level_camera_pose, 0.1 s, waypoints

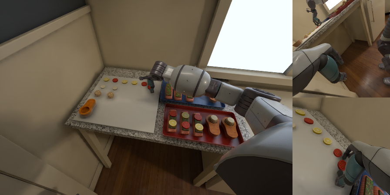R 30 629 705, 1 100 1, -17 -1 99, 30, tips 24 23 135, 25 93 136, 8 54 92. L -319 755 28, 4 100 7, -58 8 -81, 35, tips 22 -30 153, 30 -85 155, 6 -86 154. Base. Head -25 46. Camera 1542, 0 72 69, 100 0 0
R507657426501600501483499599030t500500500i500500500m500500500 L420689257504600507442508419035t500500500i500500500m500500500 B500500500 E500500

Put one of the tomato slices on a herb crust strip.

R508658426501600500483500598022t500505498i500495499 L420689257505600506441508419035i501499499
